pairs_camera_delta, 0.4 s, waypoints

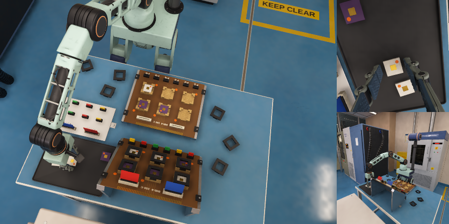R -370 182 1028, -7 40 91, -17 90 -41, 49. Base. Camera 1918, 7 -40 -91

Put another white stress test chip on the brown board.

rotation rx=-0.1 ry=+0.0 rz=+0.0 grip=-24 | base forward=+0 left=+0 turn_left=+0.0
